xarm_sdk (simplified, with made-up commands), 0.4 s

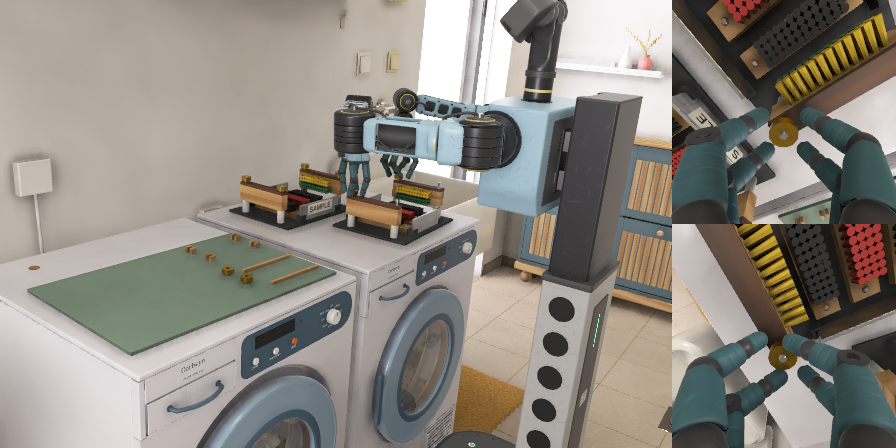R 528 -226 968, 0 0 -100, 38 93 0, 13, tips 19 -22 131, 19 7 127, -19 21 131, -19 -4 126. L 514 30 965, 0 0 -100, -85 53 0, 27, tips 19 22 131, 19 -21 131, -19 -17 130, -19 21 131. Base. Camera -480 1456 1420, 56 -77 -30, -79 -61 6
right.set_servo_cartesian([528.1, -225.6, 967.7, -179.9, 0.1, 157.9])
right.set_gripper_position(96)
right.move_thumb(18.9, -22.1, 131.1)
right.move_index(18.6, 6.7, 126.7)
right.move_middle(-18.6, 21.0, 131.3)
right.move_ring(-18.6, -4.2, 125.7)
left.set_servo_cartesian([514.4, 29.6, 965.1, 179.8, 0.0, -121.8])
left.set_gripper_position(202)
left.move_thumb(18.9, 21.9, 131.2)
left.move_index(18.6, -20.8, 131.1)
left.move_middle(-18.6, -16.8, 130.4)
left.move_ring(-18.6, 20.8, 131.3)
base.move(0.0, 0.0, 0.0)

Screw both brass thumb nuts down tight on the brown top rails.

right.set_servo_cartesian([527.4, -226.7, 965.3, -179.9, -0.1, 209.4])
right.set_gripper_position(267)
right.move_thumb(19.0, -24.7, 131.2)
right.move_index(18.6, 25.7, 130.6)
right.move_middle(-18.6, 24.6, 131.5)
right.move_ring(-18.6, -26.9, 131.1)
left.set_servo_cartesian([513.6, 29.5, 964.5, 179.7, 0.2, -71.6])
left.set_gripper_position(261)
left.move_thumb(18.9, 25.9, 131.2)
left.move_index(18.6, -25.8, 131.1)
left.move_middle(-18.6, -25.9, 131.4)
left.move_ring(-18.6, 24.2, 131.2)
